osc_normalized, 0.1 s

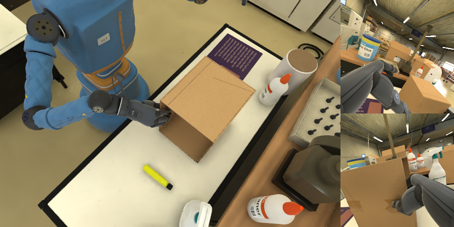R 648 -175 149, 27 78 -57, 96 -15 24, 0, tips 17 38 123, 24 54 124, 6 52 124, -13 51 121. L 574 228 342, 26 -88 -41, -97 -24 -10, 96, tips 17 13 122, 29 -106 124, 6 -107 125, -18 -107 121. Camera 840 -448 817, -23 36 -90, 77 64 6

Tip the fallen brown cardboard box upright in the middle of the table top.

[0.001, -0.001, 0.036, -0.028, -0.014, -0.009, 0.99, 0.000, 0.000, 0.000, 0.000, 0.000, 0.000, 0.000, 0.000, 0.000, 0.000, 0.000, 0.000, 0.000, 0.000, 0.000, 0.000, 0.000, 0.000, -1.00, 0.000, 0.000, 0.000, 0.000, 0.000, 0.000, 0.000, 0.000, 0.000, 0.000, 0.000, 0.000]
